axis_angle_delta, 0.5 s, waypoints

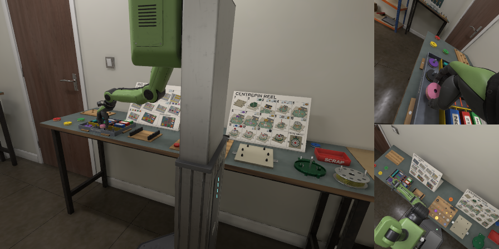R 602 -292 45, 0 -1 -100, 95 -32 0, 40, tips 15 18 124, 24 73 125, 6 73 125, -10 43 56. Base. Camera -268 608 455, 33 -89 -32, -93 -35 3

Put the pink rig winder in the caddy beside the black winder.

position: 0.0 0.0 -2.2; rotation: 0.84 0.28 0.47 0.2; gripper: 2.5; thumb: 0.1 1.8 -0.4; index: -0.1 -1.0 -0.2; middle: 0.0 -0.8 -0.3; ring: 0.0 0.0 0.0
base: 0.0 0.0 0.0
